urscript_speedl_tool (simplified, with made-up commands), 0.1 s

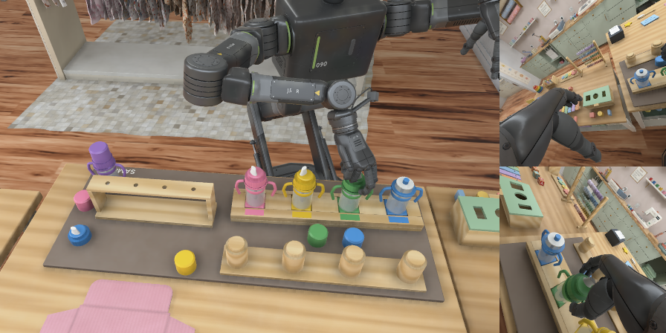R 258 715 661, -1 100 1, 49 1 -87, 60, tips 15 9 124, 24 85 125, 6 84 125, -10 40 60, -21 40 54. L 570 506 862, 0 100 0, -30 0 95, 96, tips 15 12 123, 21 -106 124, 4 -106 125, -13 -107 122, -28 -104 102. Base. Camera 855, 0 71 70, 100 1 0

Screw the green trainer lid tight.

right: speedl(in_tool([-0.005, 0.001, -0.007, 0.04, -0.06, -1.55]), a=5)
right: rq_move(101)
right: set_thumb([0.000, 0.000, 0.000])
right: set_index([0.000, -0.002, 0.010])
right: set_middle([0.000, 0.000, 0.000])
right: set_ring([0.000, 0.000, 0.000])
right: set_little([0.006, -0.020, 0.023])
left: speedl(in_tool([0.000, 0.000, 0.000, 0.00, 0.00, 0.00]), a=5)
left: rq_move(0)
left: set_thumb([0.000, 0.000, 0.000])
left: set_index([0.000, 0.000, 0.000])
left: set_middle([0.000, 0.000, 0.000])
left: set_ring([0.000, 0.000, 0.000])
left: set_little([0.000, 0.000, 0.000])
set_base([0.000, 0.000, 0.00])
